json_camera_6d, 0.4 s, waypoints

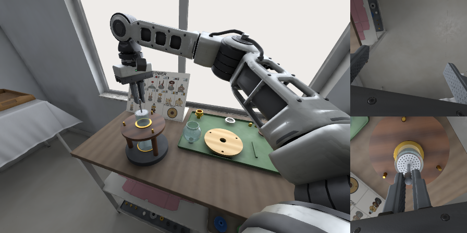R -131 -64 441, 0 82 57, -70 40 -59, 11. L -372 -5 -2, 0 82 57, -64 44 -63, 110. Base. Head -31 35. Camera 465, 0 -82 -57
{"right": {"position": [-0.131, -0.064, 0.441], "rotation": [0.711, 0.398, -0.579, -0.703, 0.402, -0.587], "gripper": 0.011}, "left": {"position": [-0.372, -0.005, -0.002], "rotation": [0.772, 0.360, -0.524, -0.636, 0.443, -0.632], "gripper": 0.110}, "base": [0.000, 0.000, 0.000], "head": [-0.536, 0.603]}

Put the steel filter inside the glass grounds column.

{"right": {"position": [-0.131, -0.028, 0.464], "rotation": [0.711, 0.399, -0.579, -0.703, 0.402, -0.586], "gripper": 0.000}, "left": {"position": [-0.372, -0.005, -0.002], "rotation": [0.772, 0.360, -0.524, -0.636, 0.443, -0.632], "gripper": 0.110}, "base": [0.000, 0.000, 0.000], "head": [-0.535, 0.602]}
